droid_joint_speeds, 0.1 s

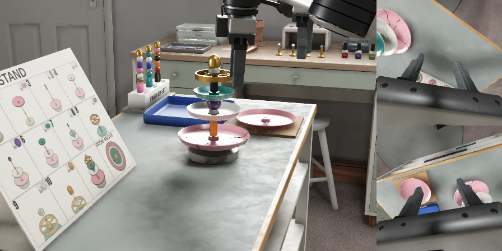R joints 124 52 -99 116 -63 97 -109, 359 -200 243, 0 0 -100, 14 99 0, 69. L joints 114 26 -96 84 -70 93 -111, 482 95 241, 5 -6 -100, -20 98 -7, 62. Torso joints 343. Base. Camera 352 1195 484, 19 -94 -30, -98 -20 0

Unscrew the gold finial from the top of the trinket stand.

[0.09, -0.27, -0.23, -0.35, 0.03, -0.12, 1.38, 0.56, 0.00, 0.28, 0.00, 0.21, -0.10, -0.58, 1.60, 0.61, 0.003, 0.000, 0.000, 0.00]
